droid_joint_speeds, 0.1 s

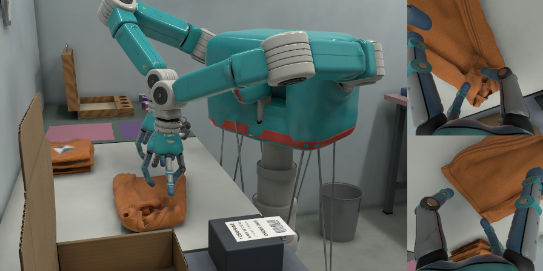R joints 113 46 -116 126 86 -54 122, 369 -158 70, 13 -7 -99, 91 -38 15, 65, tips 0 -56 124, 95 0 109, 0 23 123, -96 0 108. L joints 99 25 -95 87 -86 65 -126, 470 6 70, 12 -5 -99, -88 45 -13, 30, tips 0 22 123, 96 0 109, 0 -21 123, -96 0 109. Torso joints 385. Base. Camera 1097 796 484, -67 -69 -28, -72 70 0

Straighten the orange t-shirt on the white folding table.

[-0.05, -0.01, 0.10, 0.07, 0.20, 0.07, -0.35, 0.55, 0.000, -0.043, -0.026, 0.029, 0.000, -0.018, 0.000, 0.184, 0.079, -0.036, 0.000, -0.024, 0.02, -0.06, -0.03, 0.01, 0.00, 0.04, 0.07, 0.76, 0.000, 0.000, 0.000, 0.000, 0.000, 0.000, 0.000, 0.000, 0.000, 0.000, 0.000, 0.000, 0.000, 0.000, 0.000, 0.00]
